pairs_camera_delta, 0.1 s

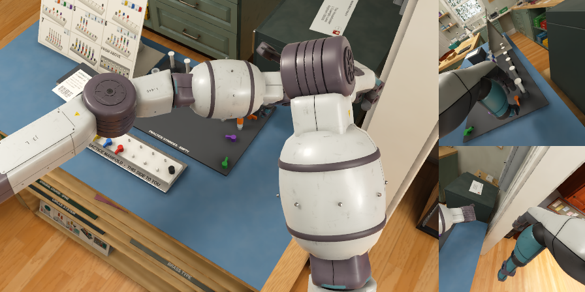R 211 -52 882, 2 57 82, 76 -54 36, 119, tips 21 -14 152, 30 130 154, 6 130 155. L 103 -112 1445, 5 47 88, 84 46 -29, 39, tips 21 -28 153, 34 -87 155, 9 -88 154. Base. Camera 1189, -2 -57 -82

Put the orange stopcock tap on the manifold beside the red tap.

R: position x=+1 y=+1 z=+0 | L: position x=+1 y=+3 z=+4 thumb thumb_x=+0 thumb_y=+0 thumb_z=+0 | base forward=+0 left=+0 turn_left=+0.0
